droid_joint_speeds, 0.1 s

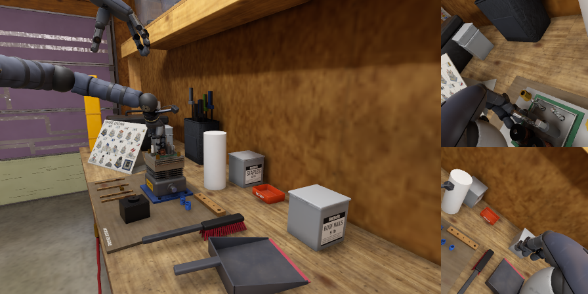R joints 126 8 -83 97 -90 97 -90, 435 73 573, 0 0 -100, 100 0 0, 96, tips 15 -12 123, 21 106 124, 4 106 125, -13 107 122, -28 104 102. L joints 86 49 -103 74 53 -73 95, 646 433 226, -1 0 -100, -52 -85 0, 28, tips 14 -25 124, 24 -68 125, 7 -68 125, -10 -41 66, -22 -39 60. Torso joints 889. Base. Camera 290 -642 482, 52 82 -23, 85 -53 1

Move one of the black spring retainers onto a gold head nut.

[0.00, 0.00, 0.00, 0.01, 0.00, 0.00, 0.00, 0.00, 0.000, 0.000, 0.000, 0.000, 0.000, 0.000, 0.000, 0.000, 0.000, 0.000, 0.000, 0.000, 0.000, 0.000, 0.000, 0.00, 0.00, 0.00, 0.01, 0.00, 0.00, 0.01, 0.77, 0.005, -0.051, -0.001, 0.000, 0.041, 0.000, 0.005, 0.036, -0.005, 0.000, 0.000, 0.000, 0.000, 0.000, 0.000, 0.000, 0.000, 0.000, 0.00]
